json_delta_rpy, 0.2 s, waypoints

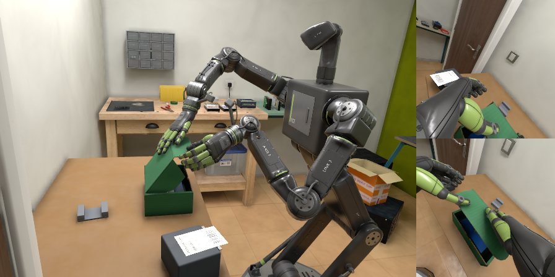R 537 -3 170, -22 12 -97, 88 46 -14, 29, tips 56 104 74, 27 143 97, 4 153 102, -18 145 97, -40 123 85. L 557 146 213, 85 -31 -43, -34 -94 1, 76, tips 15 -1 125, 21 -92 125, 4 -92 125, -12 -93 122, -28 -94 108. Base. Camera 680 984 547, -21 -93 -32, -98 20 5

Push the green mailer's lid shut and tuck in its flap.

{"right": {"position": {"x": -10.2, "y": 0.1, "z": -8.0}, "rotation": {"roll": 0.7, "pitch": 0.4, "yaw": -0.2}, "thumb": {"thumb_x": -0.1, "thumb_y": -0.3, "thumb_z": 0.4}, "index": {"index_x": 0.0, "index_y": -2.7, "index_z": 3.1}, "middle": {"middle_x": 0.0, "middle_y": 0.4, "middle_z": -0.4}, "ring": {"ring_x": -0.1, "ring_y": 0.0, "ring_z": 0.0}, "little": {"little_x": 0.3, "little_y": -0.7, "little_z": 0.9}}, "left": {"position": {"x": -9.8, "y": 2.0, "z": -35.0}, "rotation": {"roll": -0.2, "pitch": -0.1, "yaw": -0.6}, "grip": 0.80, "thumb": {"thumb_x": 0.0, "thumb_y": 0.5, "thumb_z": -0.1}, "index": {"index_x": 0.0, "index_y": -0.1, "index_z": 0.0}, "middle": {"middle_x": 0.0, "middle_y": -0.1, "middle_z": 0.0}, "ring": {"ring_x": 0.0, "ring_y": -0.4, "ring_z": 0.2}, "little": {"little_x": -0.8, "little_y": 0.8, "little_z": 0.7}}, "base": {"forward": 0.4, "left": -0.5, "turn_left": 0.0}}
